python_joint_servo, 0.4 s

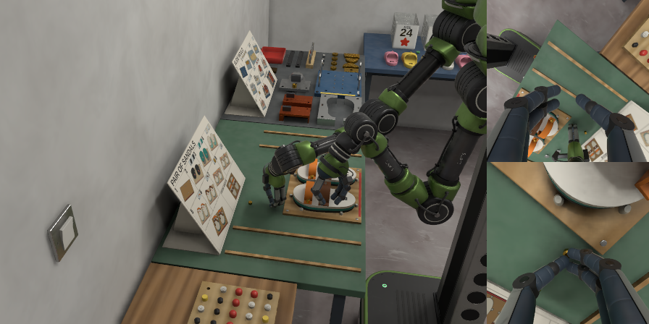R joints -36 41 43 -40 -80 -93, 626 86 22, 0 0 -100, -71 71 0, 0, tips 0 -7 144, 12 8 146, -12 4 146. L joints 8 3 139 -15 -104 -166, 437 301 230, 0 0 -100, 86 51 0, 23, tips 0 20 145, 12 -19 147, -12 -19 146. Torso joints 638. Base. Camera 452 1485 1139, 16 -81 -56, -98 -20 0
right.servo_j([-0.624, 0.710, 0.757, -0.701, -1.389, -1.626])
right.gripper.move(0.000)
right.move_thumb(0.000, -0.007, 0.144)
right.move_index(0.012, 0.008, 0.146)
right.move_middle(-0.012, 0.004, 0.146)
left.servo_j([0.142, 0.048, 2.434, -0.257, -1.809, -2.901])
left.gripper.move(0.023)
left.move_thumb(0.000, 0.020, 0.145)
left.move_index(0.012, -0.019, 0.147)
left.move_middle(-0.012, -0.019, 0.146)
torso.move(0.638)
base.move(0.000, 0.000, 0.000)

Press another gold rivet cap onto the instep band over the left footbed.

right.servo_j([-0.635, 0.660, 0.923, -0.691, -1.477, -1.704])
right.move_thumb(0.000, -0.003, 0.142)
right.move_index(0.012, 0.004, 0.145)
right.move_middle(-0.012, 0.002, 0.145)
left.servo_j([0.142, 0.048, 2.435, -0.257, -1.810, -2.901])
left.move_thumb(0.000, 0.021, 0.145)
